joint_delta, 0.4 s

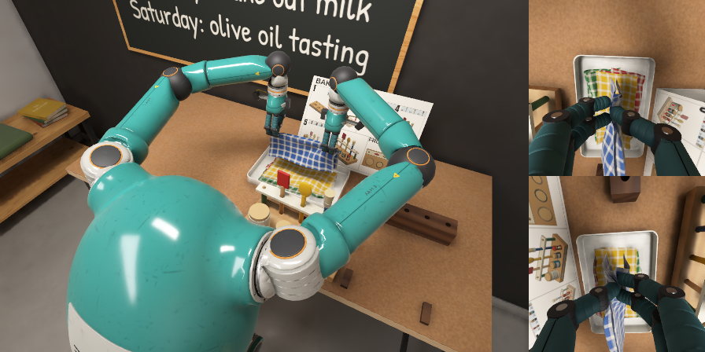R joints 110 53 -67 83 95 -99 -127, 563 -135 191, 3 0 -100, -100 -4 -3, 0, tips 0 -5 141, 12 8 144, -12 6 146. L joints 114 42 -68 78 -85 98 63, 559 57 191, 3 0 -100, 100 3 3, 0, tips 0 1 141, 12 -15 146, -12 -14 146. Torso joints 420. Base. Camera -192 -331 828, 61 35 -71, 50 -87 0

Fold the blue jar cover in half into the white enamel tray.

R489516509548526484535500t500518490i500485493m500479489 L490514509545530515534500t500483490i500519492m500520491 B500500500
